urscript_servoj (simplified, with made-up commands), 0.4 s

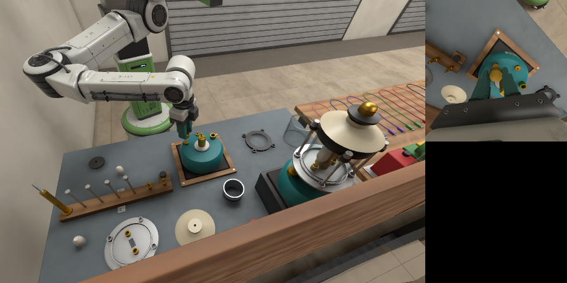R joints 71 80 -93 124 -100 93 -160, 658 -52 139, 0 0 -100, -56 83 0, 28. Torso joints 440. Base. Camera 1107 -257 637, -54 39 -75, 55 83 4
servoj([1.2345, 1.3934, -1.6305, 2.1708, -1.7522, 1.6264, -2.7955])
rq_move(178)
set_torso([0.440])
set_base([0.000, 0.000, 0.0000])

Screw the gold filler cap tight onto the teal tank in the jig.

servoj([1.2378, 1.3795, -1.6563, 2.1633, -1.7787, 1.6122, -2.8009])
rq_move(255)
set_base([0.000, 0.000, 0.0002])
